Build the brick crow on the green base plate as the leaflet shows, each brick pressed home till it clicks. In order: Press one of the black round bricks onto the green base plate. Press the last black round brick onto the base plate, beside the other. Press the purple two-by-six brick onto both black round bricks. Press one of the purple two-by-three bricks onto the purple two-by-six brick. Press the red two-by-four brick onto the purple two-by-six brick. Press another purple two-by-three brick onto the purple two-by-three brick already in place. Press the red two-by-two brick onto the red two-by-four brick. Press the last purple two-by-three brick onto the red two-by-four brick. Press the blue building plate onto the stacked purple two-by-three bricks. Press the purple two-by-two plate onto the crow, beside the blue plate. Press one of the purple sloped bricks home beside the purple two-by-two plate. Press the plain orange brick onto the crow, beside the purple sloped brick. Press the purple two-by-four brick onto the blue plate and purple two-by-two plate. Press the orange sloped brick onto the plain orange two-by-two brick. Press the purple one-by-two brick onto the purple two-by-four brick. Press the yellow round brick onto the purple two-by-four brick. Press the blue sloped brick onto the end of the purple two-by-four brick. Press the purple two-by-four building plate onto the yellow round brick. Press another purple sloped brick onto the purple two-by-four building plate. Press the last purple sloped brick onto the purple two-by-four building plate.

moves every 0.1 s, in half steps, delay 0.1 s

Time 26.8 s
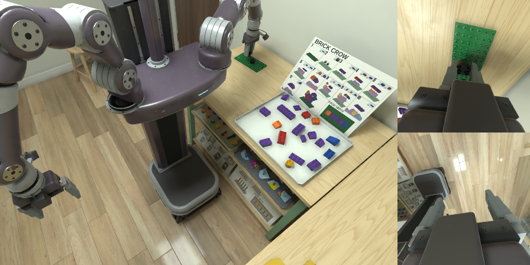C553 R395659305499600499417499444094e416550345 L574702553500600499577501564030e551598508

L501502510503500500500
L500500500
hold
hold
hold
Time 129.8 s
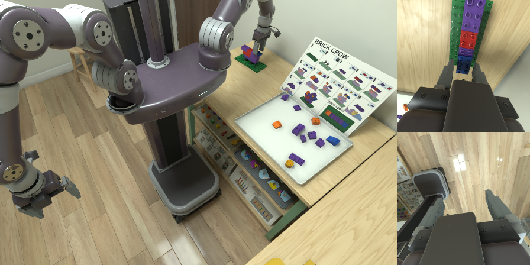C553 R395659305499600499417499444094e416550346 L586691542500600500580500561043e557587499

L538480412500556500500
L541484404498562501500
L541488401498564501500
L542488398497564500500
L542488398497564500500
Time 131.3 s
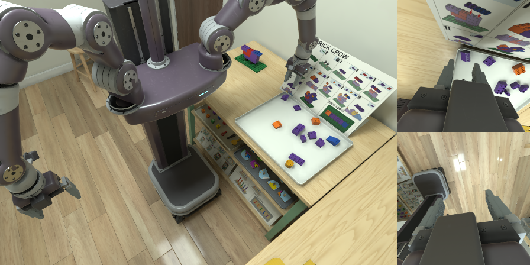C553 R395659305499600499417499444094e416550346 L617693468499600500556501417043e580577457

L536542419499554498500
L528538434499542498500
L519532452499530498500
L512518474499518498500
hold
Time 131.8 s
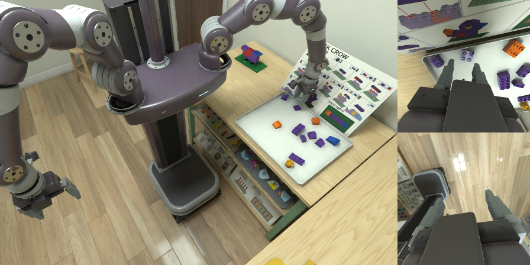C553 R395659305499600500417499444094e416550346 L625703449499600500517501401043e587588445

hold
hold
L500500500
L500502500
L498514501
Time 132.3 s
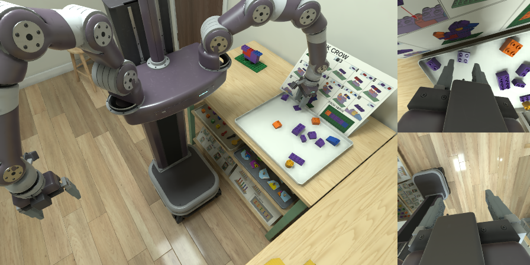C553 R395659305499600500417499444094e416550346 L625704448500600500514500401043e587589445

L500528503500498500500
L500536503
L498534501
L497528500
L498522501
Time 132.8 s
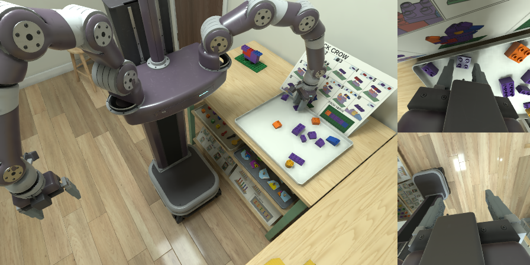C553 R395659305499600500417499444094e416550346 L625710449499600500515500401043e588595445

L498512501
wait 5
L498498501
hold
hold
L498498501500500500460
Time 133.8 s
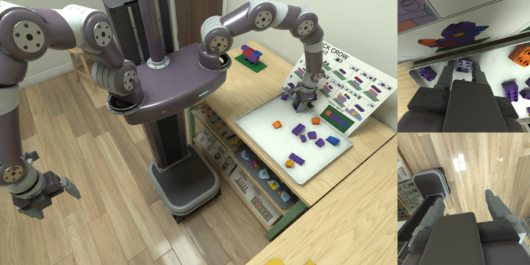C553 R395659305499600500417499444094e416550346 L625714449500600500515500401043e589598445

L498498501500500500460
L498498501500500500469
hold
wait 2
L498476501
L497452505
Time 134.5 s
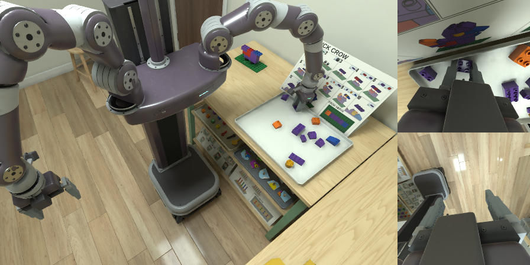C553 R395659305499600500417499444094e416550346 L625714449500600500515500401031e589598445

L488436523500506500500
L477432546500514500500
L467432566498520501500
L462436578498522501500
L460438585501524502500
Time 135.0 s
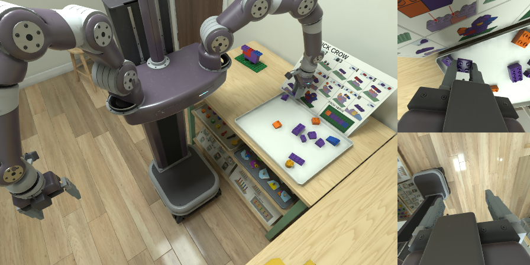C553 R395659305499600500417499444094e416550346 L621699457501600500506500400031e584583451

L459442588501526502500
L458448589501526502500
L455454592501526502500
L454470597501528502500
L453486601501530502500
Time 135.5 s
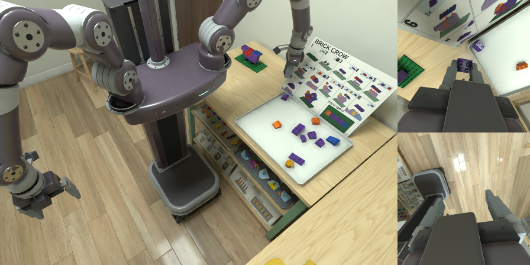C553 R395659305499600499417499444094e416550346 L610684483501600500481500402031e574571464

L453498601501530502500
L453502601501530502500
L453506601501530502500
L453508601503530500500
L453510601503530500500
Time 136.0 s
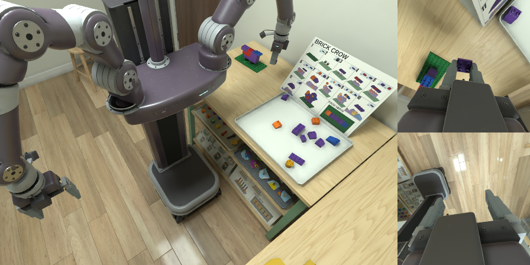C553 R395659305499600499417499444094e416550346 L598684510500600499455499411031e566572480

L451510600502528499500
L453510601502528499500
L453510601503530500500
L453510599501530502500
L456510593501526502500
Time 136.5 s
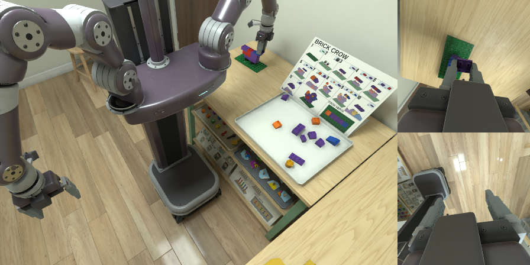C553 R395659305499600499417499444094e416550346 L587687534500600499435500424031e557580495

L465510575503522500500
L475510553503516500500
L487506527502508499500
L497504508
hold
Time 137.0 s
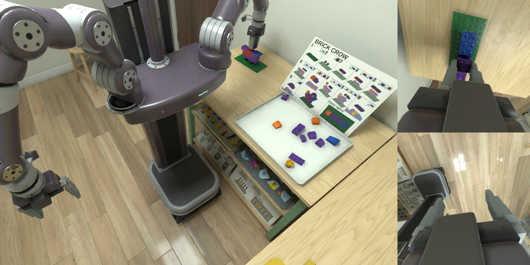C553 R395659305499600499417499444094e416550346 L579689551500600499423500436031e552589503

hold
hold
L499498498
hold
L500498497
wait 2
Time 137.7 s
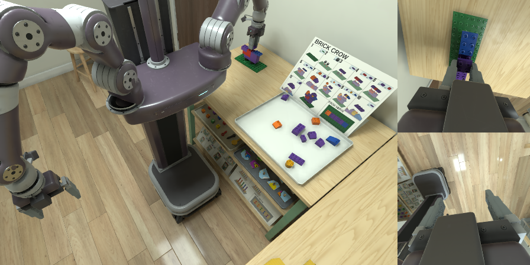C553 R395659305499600499417499444094e416550346 L579689551500600500423500436031e552590503

hold
L500506497
L500512497
L500514497
L500512497
L499510496
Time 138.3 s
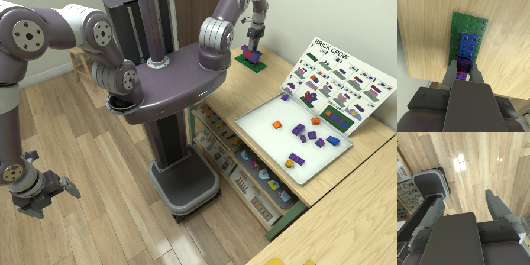C553 R395659305499600499417499444094e416550346 L579692551500600500423500436031e552591504

L500508494501502502500
L500506497
L500502497500500500500
hold
hold
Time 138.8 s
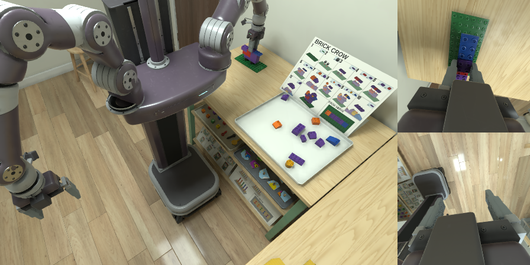C553 R395659305499600499417499444094e416550346 L579694550500600500423500437031e552593504

L499504498
L499510498
L499514498
L499516498
L499514498
hold
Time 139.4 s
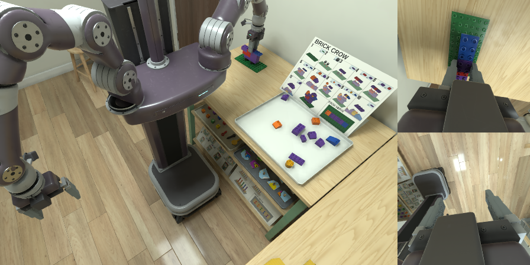C553 R395659305499600500417499444094e416550346 L579694550500600500423500437031e552594504

hold
L499506498
L499500498
L499498498
hold
hold
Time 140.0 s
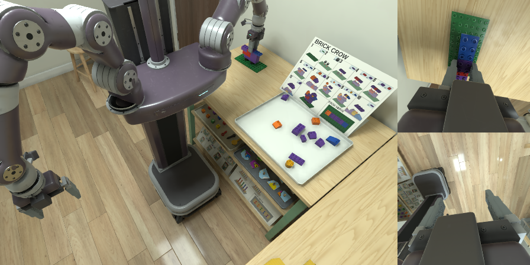C553 R395659305499600499417499444094e416550346 L579694550500600500423500437031e552593504

L499498498500500500512
hold
hold
hold
L503478492
L507460481
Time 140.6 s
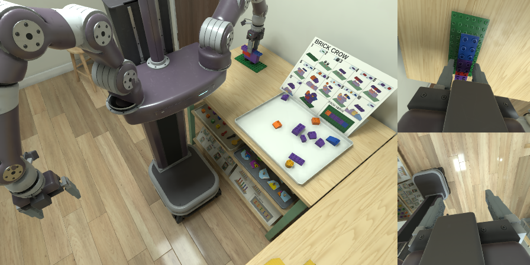C553 R395659305499600499417499444094e416550346 L579694550500600500423500437043e552593504

L516462454
L527476427
L535486406
L539490398
L539496392
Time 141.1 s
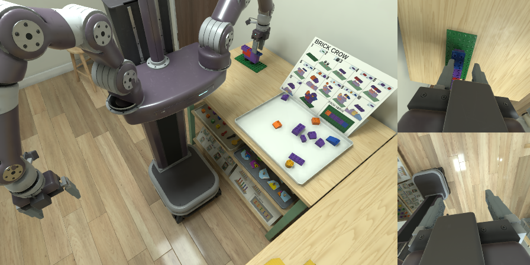C553 R395659305499600499417499444094e416550346 L584688536500600501423501437043e556581496

L538500394
L538504394498502501500
L539506395
L539506395
L539508395
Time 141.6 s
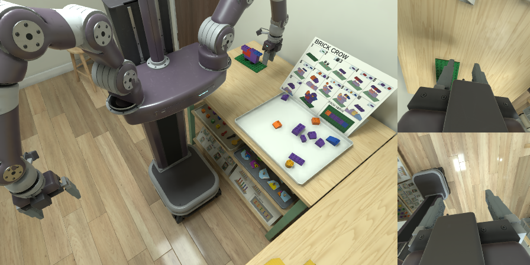C553 R395659305499600499417499444094e416550346 L594688509499600501422500437043e565574482

L539508395
L539508395
L538510394
L539510395499502498500
L540510397
